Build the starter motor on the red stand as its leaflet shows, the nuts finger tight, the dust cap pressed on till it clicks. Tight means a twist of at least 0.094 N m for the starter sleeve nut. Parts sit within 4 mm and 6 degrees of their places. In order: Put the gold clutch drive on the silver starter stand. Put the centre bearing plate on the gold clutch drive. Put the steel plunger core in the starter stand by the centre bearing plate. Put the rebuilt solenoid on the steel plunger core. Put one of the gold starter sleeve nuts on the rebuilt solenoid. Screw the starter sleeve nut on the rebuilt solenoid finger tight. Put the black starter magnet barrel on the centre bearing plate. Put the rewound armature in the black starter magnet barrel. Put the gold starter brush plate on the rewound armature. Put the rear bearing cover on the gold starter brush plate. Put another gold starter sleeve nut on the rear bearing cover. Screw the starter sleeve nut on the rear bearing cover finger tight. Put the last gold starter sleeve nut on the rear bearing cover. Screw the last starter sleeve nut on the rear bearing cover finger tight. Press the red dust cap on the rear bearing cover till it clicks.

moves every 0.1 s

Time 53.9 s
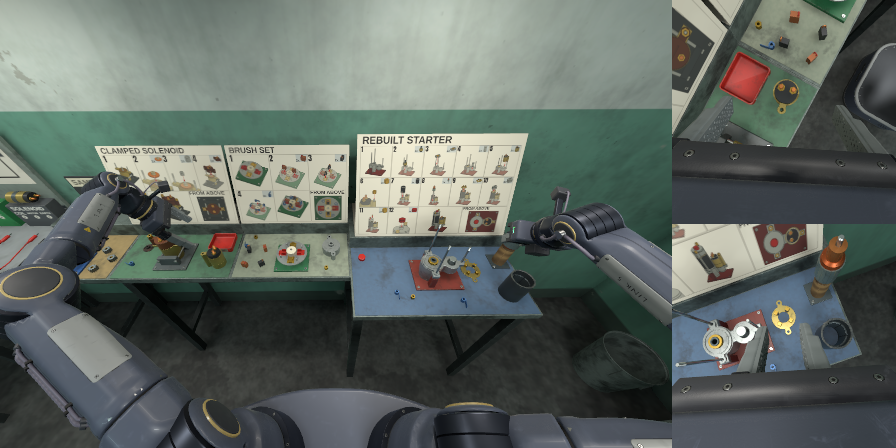C546 R623627356515582556596500474033e628578247 L389644383544588520540501408110e387590296 E500545

L503498497500502496500
hold
hold
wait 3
L500499498
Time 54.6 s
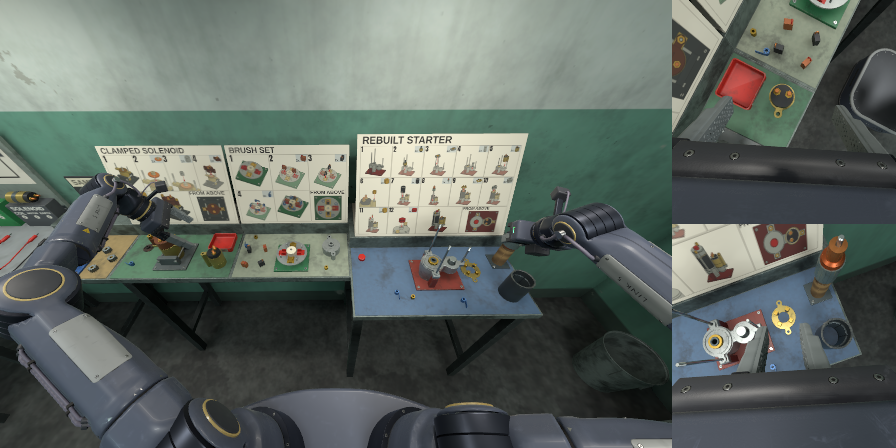C546 R623627356515582556596500474033e628578247 L390644382547586519538500408110e386592296 E500545

hold
hold
hold
L504509500501500500464
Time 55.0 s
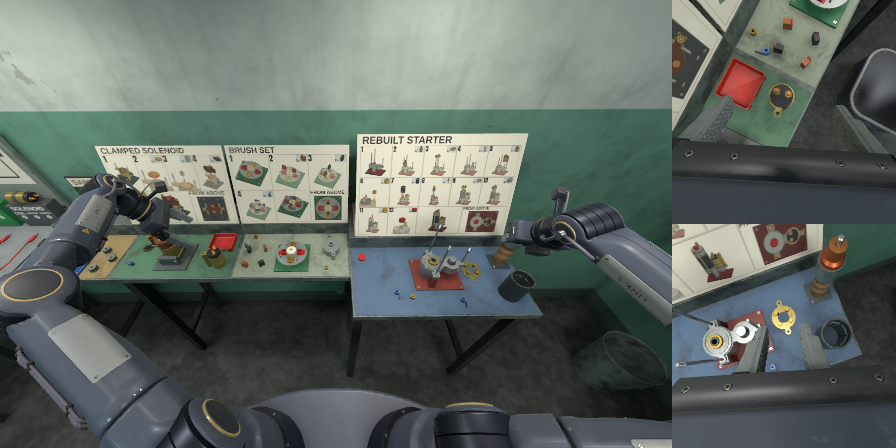C546 R623627356515582556596500474033e628578247 L390644382547586519538500408110e386591296 E500545

L507520502e494515498
L511532503e491526499
L512538504
L509532503
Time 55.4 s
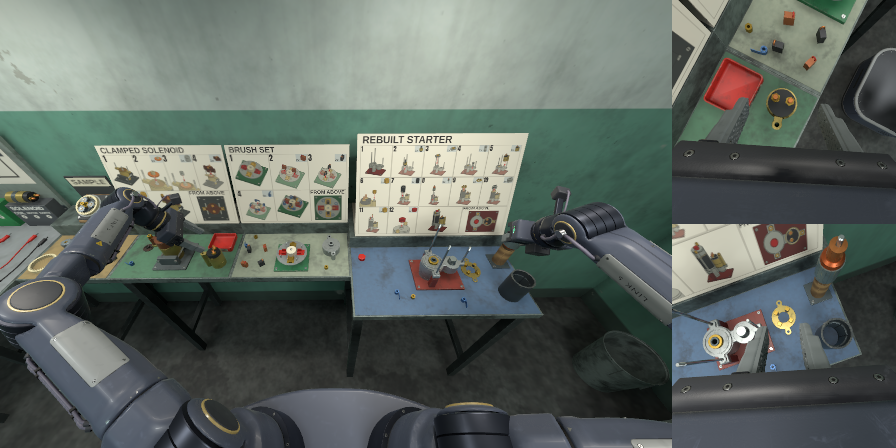C546 R623626356515582556596500474033e628578247 L394655383548586520538500408076e384599296 E500545

L504520501
L500508499
L500503499
hold
hold
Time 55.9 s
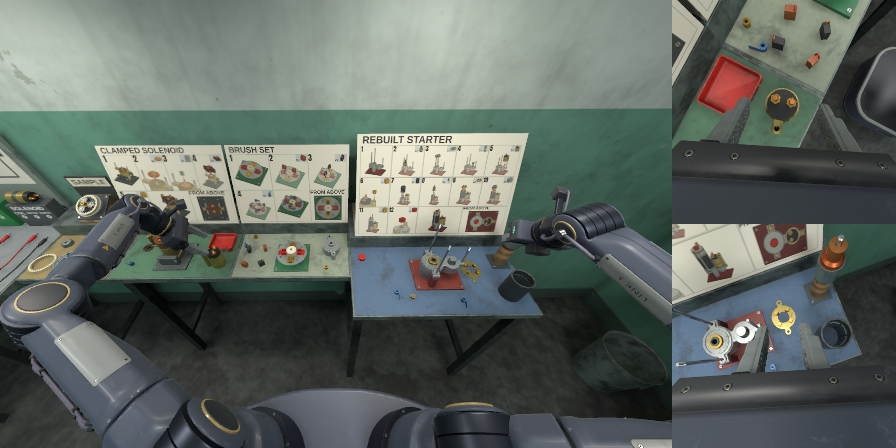C546 R623626356515582556596500474033e628578247 L395661384547586520538500408074e383602296 E500545

L507505502500501499500
L512512505500502499500
L511524504
L505532501
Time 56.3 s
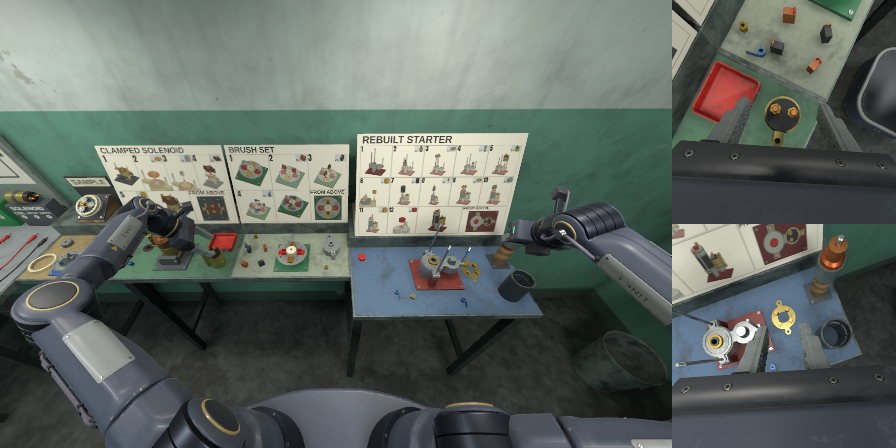C546 R623626356515582556596500474033e628578247 L398666386548585519536500407074e384605298 E500545

L502532500
L501525500
L500516499
L500509498
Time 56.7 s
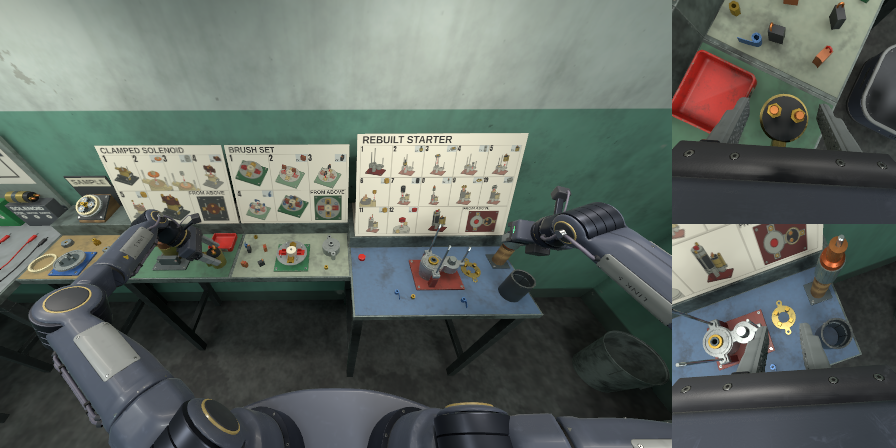C546 R623626356515582556596500474033e628578247 L399677386549585519536500407074e384611299 E500545

L500503499
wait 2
L500499499500500500460
L500499499500500500460
L500499499500500500460
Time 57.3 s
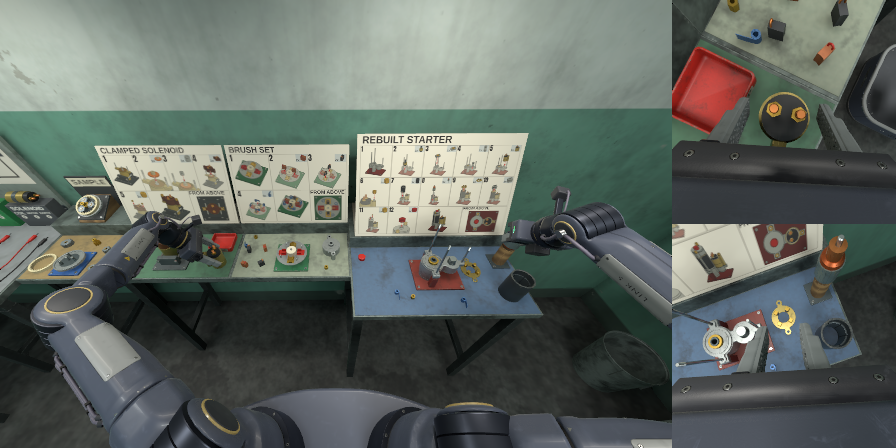C546 R623626356515582556596500474033e628578247 L399678386549585519536500407074e384612299 E500545

hold
L500499499500500500460
L500499499500500500460
L500499499501500500490
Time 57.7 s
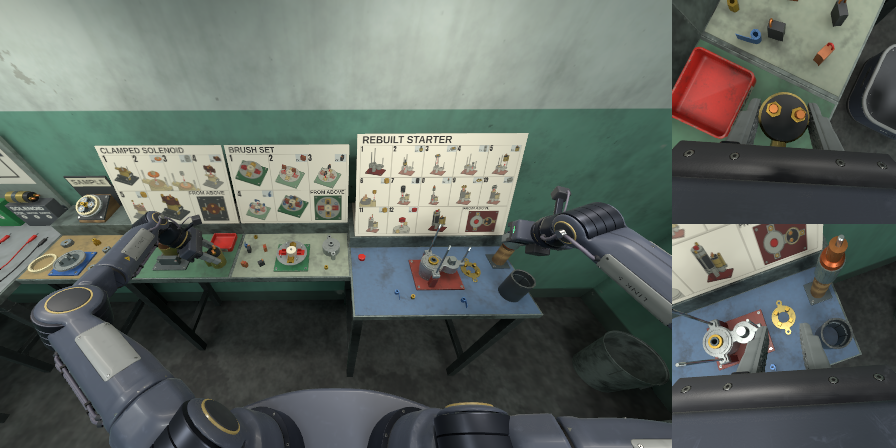C546 R623626356515582556596500474033e628578247 L399678386549585519536500407049e384612299 E500545

L500499499500500500490
L500499499500500500490
hold
hold
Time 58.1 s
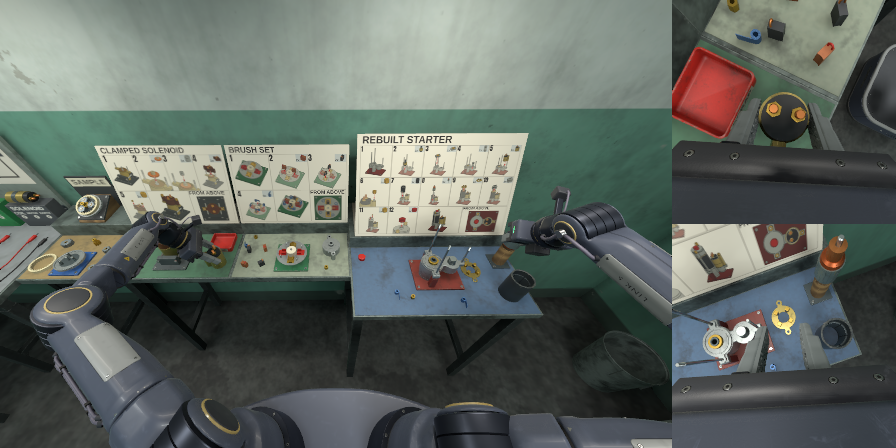C546 R623626356515582556596500474033e628578247 L399678386549585519536500407049e384612299 E500545

hold
hold
L500493499
L501485499
L502470500501499500500
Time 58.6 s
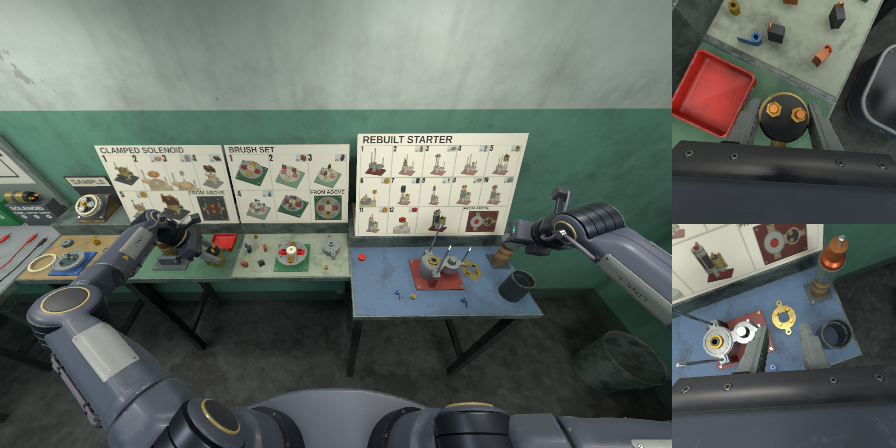C546 R623626356515582556596500474033e629578246 L399675385548585519537500407049e384610299 E500545

L504459500501496500500
L507459499500490500500
L510467499500484500500
L512476500500482500500
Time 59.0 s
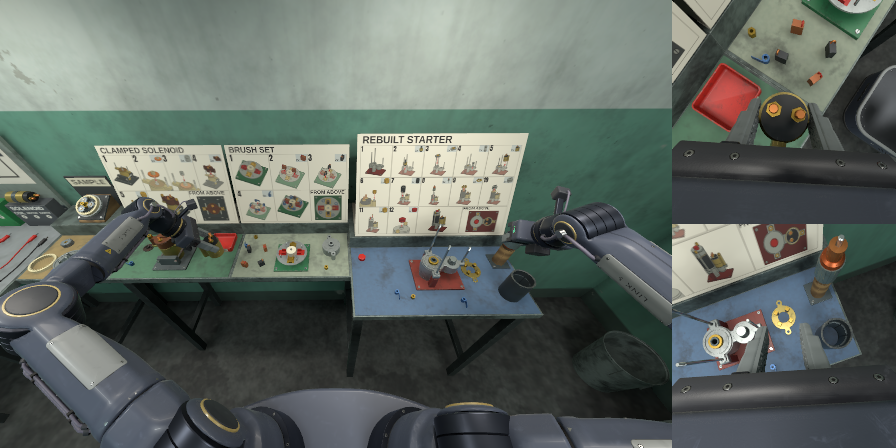C546 R623626356515582556596500474033e628578246 L402662386545586525548500412049e382600294 E500545

L513479500500481499500
L513481500500480499500
L513482500500480500500
L514482500500480500500
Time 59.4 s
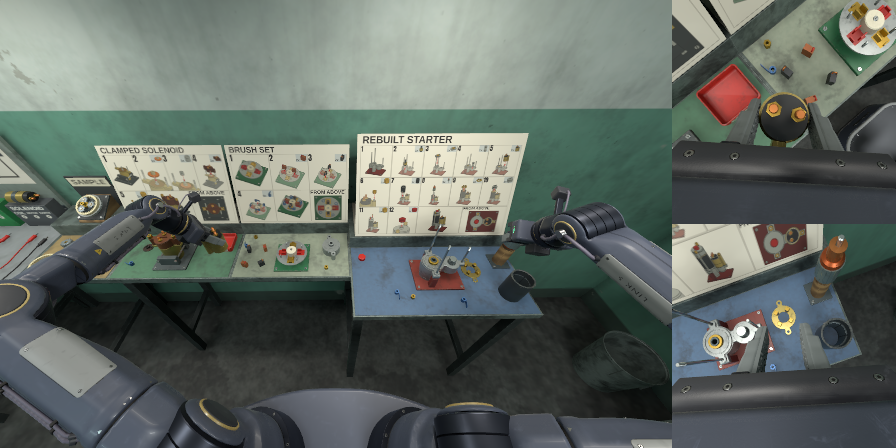C546 R623626356515582556596500474033e628578247 L408655386535585538573500432049e383589288 E500545

L515482499500481500500
L514483499500481500500e514467495
L514483499501481500500e518466497
L514483499501481500500
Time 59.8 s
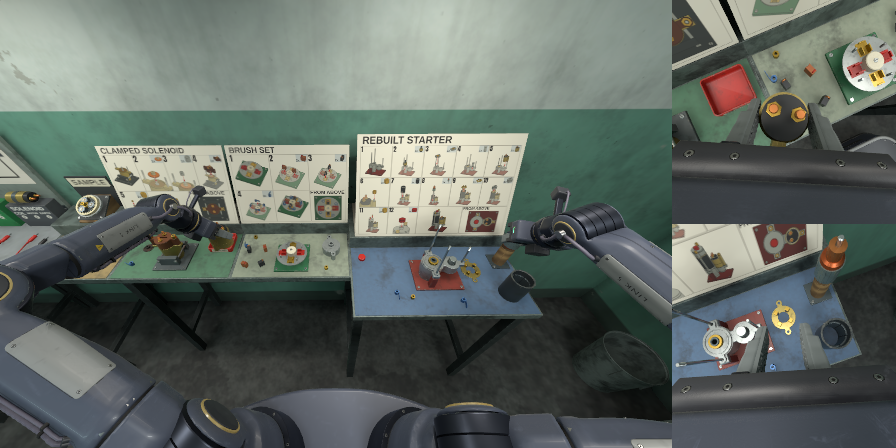C546 R623626356515582556596500474033e628578247 L414649387524585547589500455049e388576285 E500545

L514484498500481500500
L514484498500480500500
L515484498500480500500
L515484498500480500500
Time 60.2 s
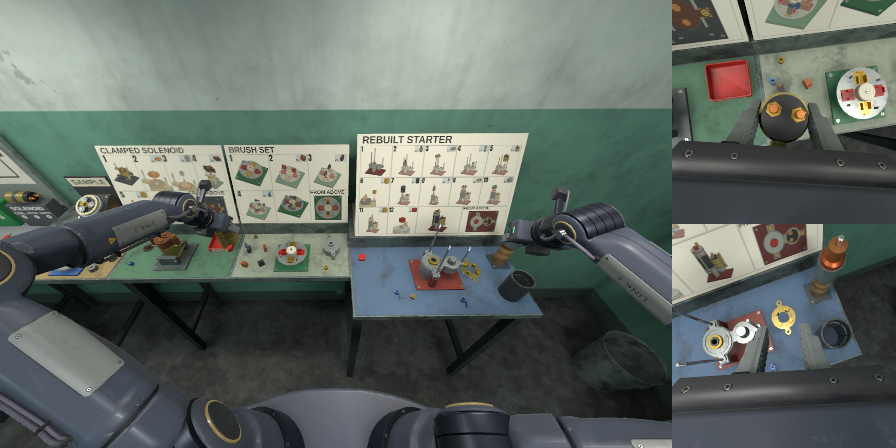C546 R623626356515582556596500474033e628578247 L419644386512585551597500478049e398563285 E500545

L514484498500481500500
L515484498500480500500
L515485497500480500500
L515485497500480500500
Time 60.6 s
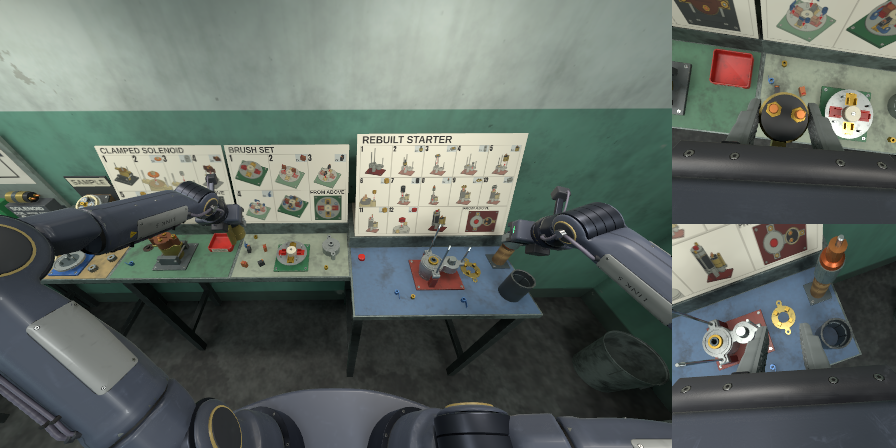C546 R623626356515582556596500474033e628578247 L426638386495585552600500509049e409555286 E500545

L515485497500480500500
L515486497500480499500
L515485497500480499500
L514485497500481500500
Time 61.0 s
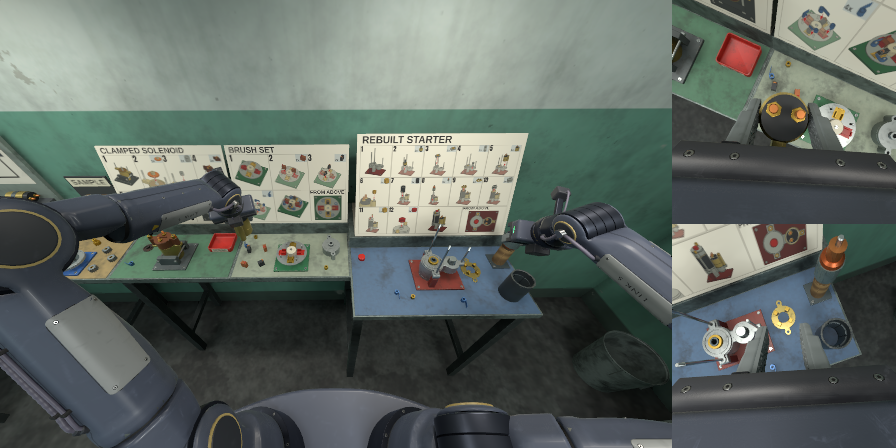C546 R623626356515582556596500474033e628578247 L432632385481586548593500536049e417551289 E500545

L515485497500481500500
L516485496501481500500
L517484496501482500500
L518485496500487500500
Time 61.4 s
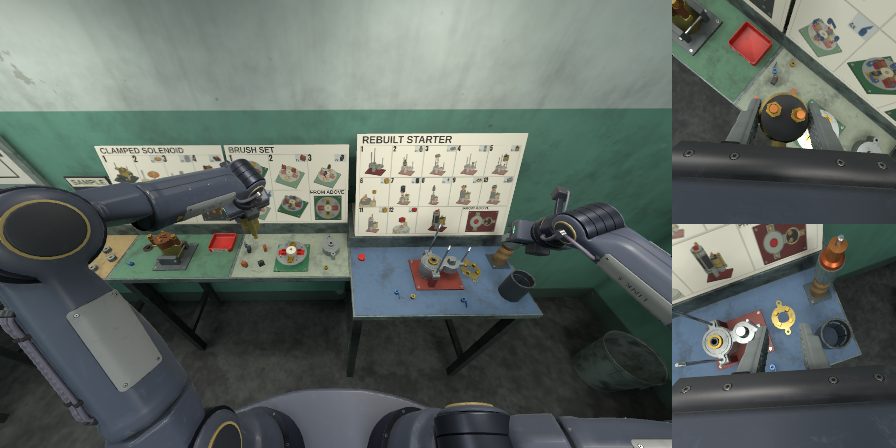C546 R623626356515582556596500474033e628578247 L439627384469585542581500559049e424549292 E500545

L516486497500492500500
L510491498
L503496498500499500500
hold
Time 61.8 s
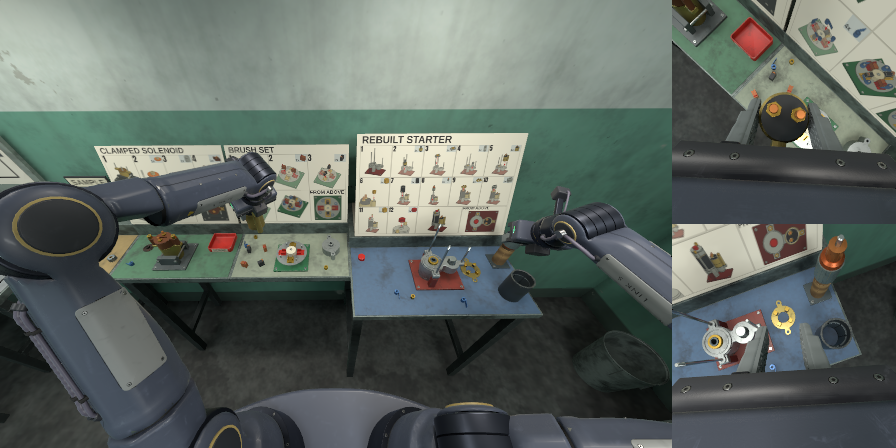C546 R623626356515582556596500474033e628578247 L442625383467585541578500563049e427549293 E500545

hold
hold
hold
B500498500
B500493500
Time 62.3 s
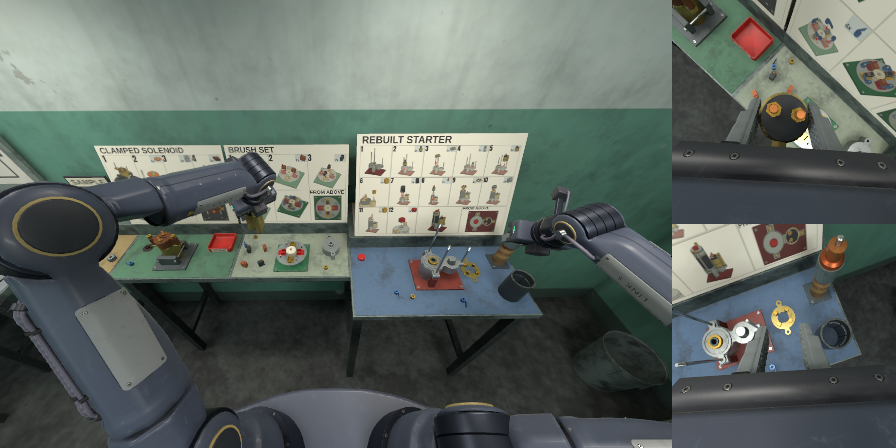C546 R623626356515582556596500474033e628578246 L442625383467585541578500563049e427549293 E500545

B500485500
B500476500
B500468500
B499460500
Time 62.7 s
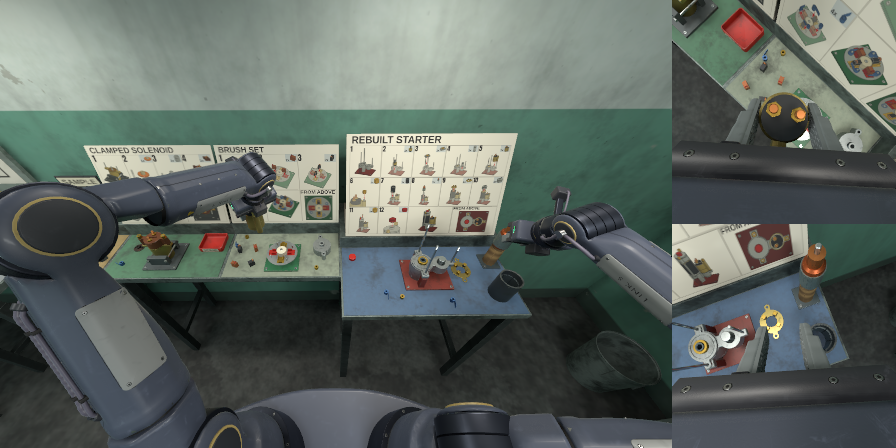C546 R623626356515582556596500474033e627578247 L442625383467585541578500563049e426549293 E500545

B499453500
B499447500
B500442500
B500436500
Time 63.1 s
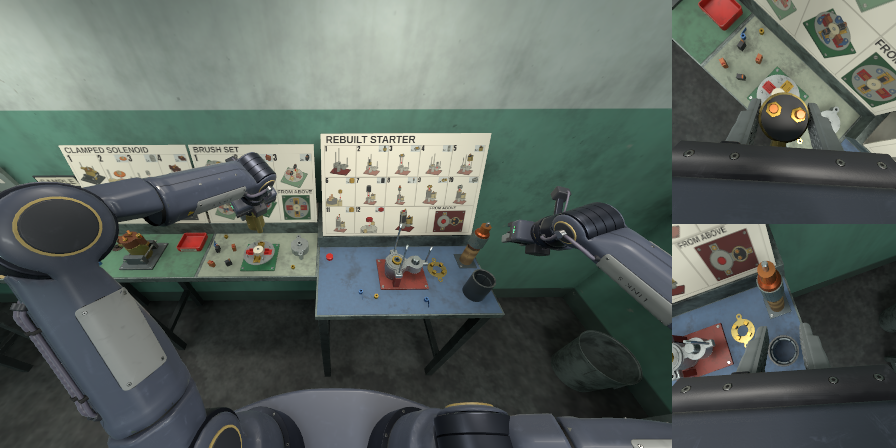C546 R623626356515582556596500474033e625578247 L442625383467585541578500563049e424549294 E500545

L501497499 B499432500
B499429500
B499426500
B500425500
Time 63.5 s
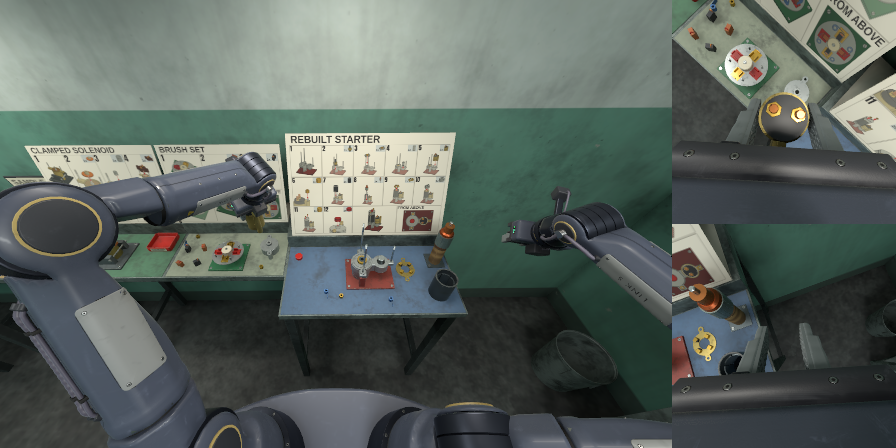C546 R623626356515582556596500474033e624578247 L442625384467585541578500563049e424549294 E500545

B499423500
B499426500
B499428500
B500429500
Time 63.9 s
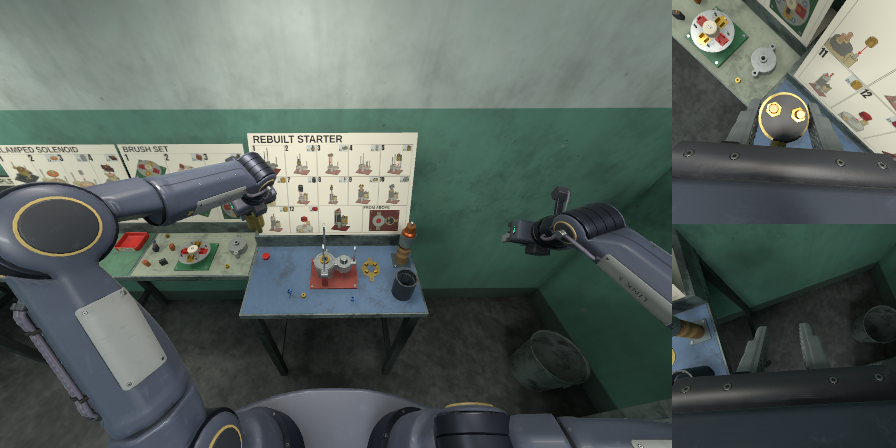C546 R623626356515582556596501474033e624578247 L442624384467585541578500563049e423549294 E500545

B499434500
B499436500
B499441500
B500448500
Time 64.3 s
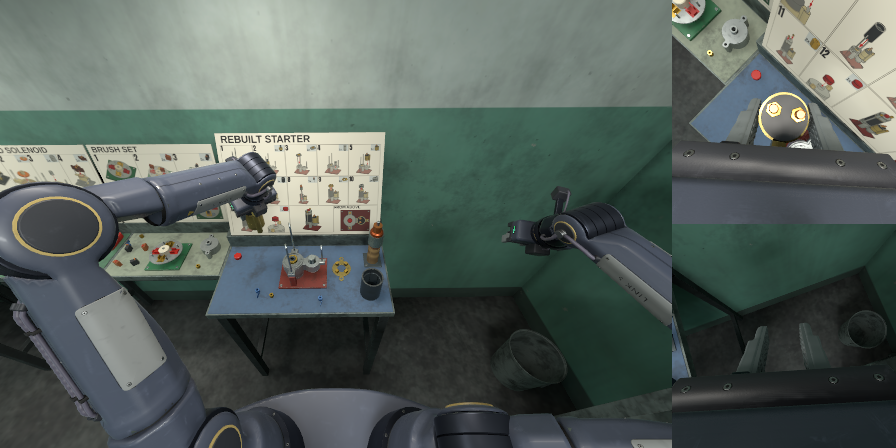C546 R623627356515582556596500474033e628578247 L442624384467585541578500563049e427549294 E500545

B500456500
B500462500
B500471500
B500478501
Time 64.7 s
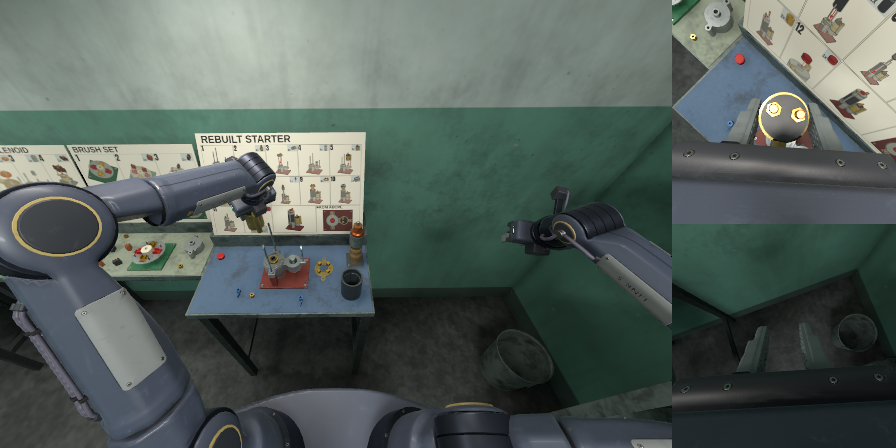C546 R622626356515582556596500474033e626578247 L442624384467585541578500563049e425549293 E500545

B500486500
hold
hold
hold
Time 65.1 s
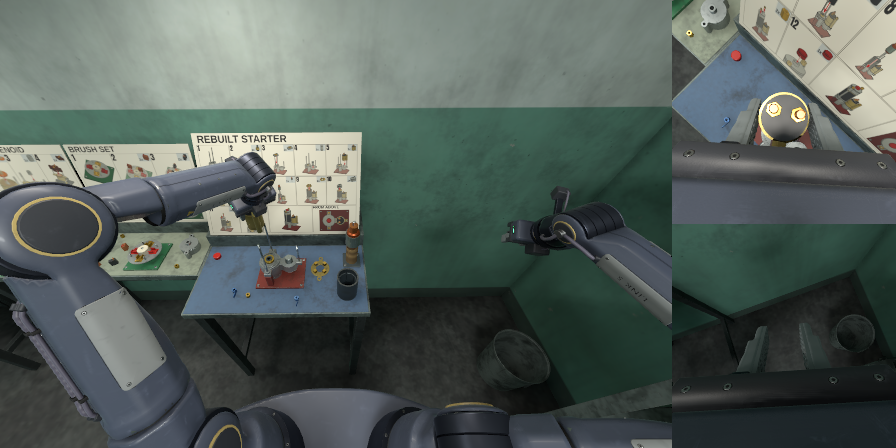C546 R623626356515582556596500474033e628578247 L442625383467585541578500563049e427549293 E500545

hold
hold
hold
hold
L499496498
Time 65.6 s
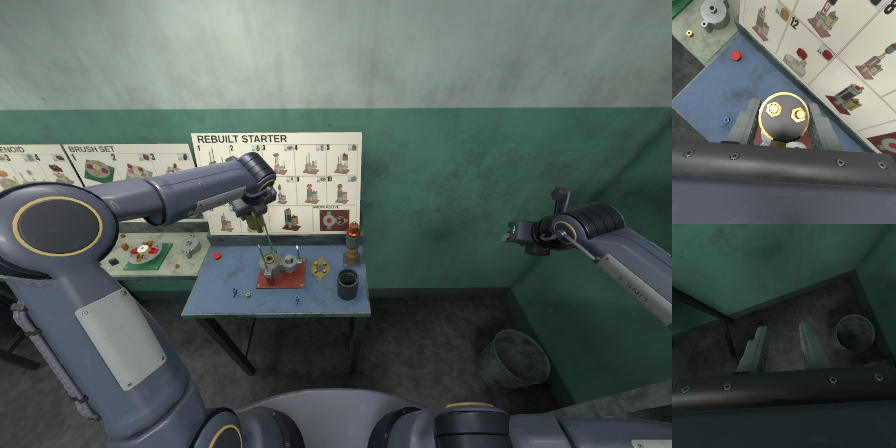C546 R623626356515582556596500474033e628578247 L442624383467585541578500563049e427549293 E500545

L500488498500499500500
L501479498500498500500
L504478498500492500500
L507483497501485500500
